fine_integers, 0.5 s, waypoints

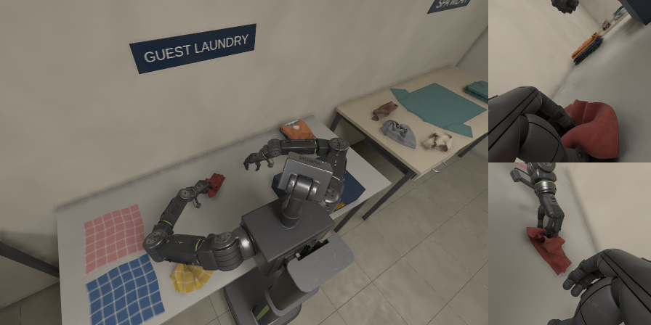R 468 -128 161, 0 0 -100, 61 79 0, 37, tips 13 15 105, 18 64 105, 3 64 105, -11 65 102, -23 66 92. L 539 107 20, 19 -41 -89, -38 81 -45, 12, tips 13 -24 105, 18 -48 106, 3 -49 106, -11 -47 103, -24 -43 92. Base. Camera -147 306 1116, 54 -34 -77, -48 -88 5
46755,-12797,16135,10188,29711,4,3678,1305,1462,10457,1753,6373,10521,324,6426,10538,-1070,6457,10220,-2337,6602,9193,53921,10650,1995,-6393,28933,-6915,1234,1272,-2367,10499,1803,-4799,10640,321,-4924,10609,-1083,-4717,10296,-2365,-4323,9181,0,0,0

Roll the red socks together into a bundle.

46781,-12798,16127,10189,29716,6,3672,1280,1388,10418,1752,6356,10498,329,6351,10532,-1058,6500,10204,-2329,6607,9190,53919,10570,1703,-6403,28945,-6910,0,1728,-6087,8693,1615,-2337,9649,400,-3593,10025,-1092,-3886,10197,-2357,-3970,9176,2,15,0
